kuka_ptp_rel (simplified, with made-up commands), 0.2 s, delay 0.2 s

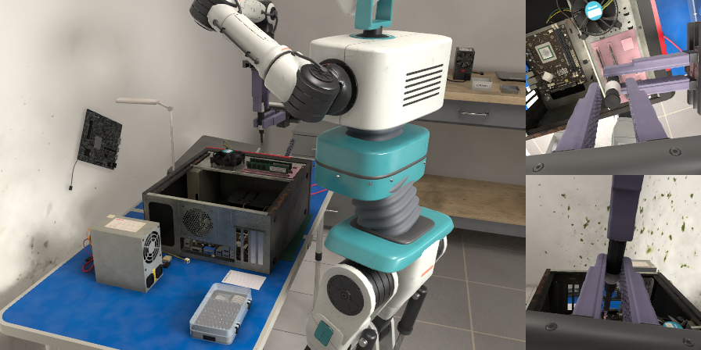R joints 69 45 -94 81 -3 66 -111, 436 -32 313, -23 97 0, 97 23 -4, 17. L joints 119 4 -106 82 -59 82 85, 438 -33 365, 0 0 -100, 24 -97 0, 32. Torso joints 387. Base. Camera -555 1032 739, 63 -68 -38, -73 -68 1

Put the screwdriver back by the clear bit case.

R: PTP_REL {A1 2.97, A2 -0.43, A3 -4.55, A4 0.07, A5 3.48, A6 0.05, A7 18.67}
R: GRIP(0.0)
L: PTP_REL {A1 -1.77, A2 -0.53, A3 -0.79, A4 -3.56, A5 -0.89, A6 0.17, A7 -2.84}
SET_torso({t1 -1.1})
